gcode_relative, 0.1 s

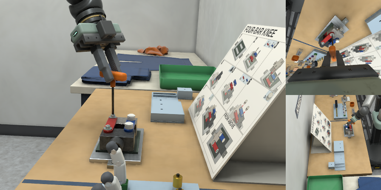R 234 -384 148, -39 -42 -82, 73 -68 0, 17. Camera -444 -470 282, 97 3 -25, 4 -100 4

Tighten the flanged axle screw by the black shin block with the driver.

G91 G1 X-0.4 Y-0.2 Z0.4 A-0.1 B0.0 C0.6 S11.9
